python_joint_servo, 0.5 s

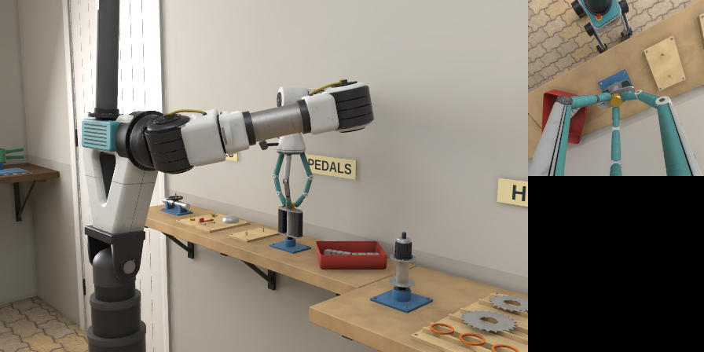R joints 110 44 -100 102 -78 89 -154, 493 -135 130, 0 0 -100, 86 51 0, 22, tips 0 -17 198, 15 9 199, -15 9 199. Torso joints 313. Camera -689 -1216 469, 70 70 -16, 71 -71 0
arm.servo_j([1.926, 0.774, -1.742, 1.787, -1.362, 1.562, -2.685])
arm.gripper.move(0.022)
arm.move_thumb(0.000, -0.017, 0.198)
arm.move_index(0.015, 0.009, 0.199)
arm.move_middle(-0.015, 0.009, 0.199)
torso.move(0.313)

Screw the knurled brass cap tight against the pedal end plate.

arm.servo_j([1.947, 0.773, -1.769, 1.791, -1.350, 1.543, -2.176])
arm.gripper.move(0.005)
arm.move_thumb(0.000, -0.006, 0.195)
arm.move_index(-0.003, -0.002, 0.192)
arm.move_middle(0.001, 0.000, 0.192)
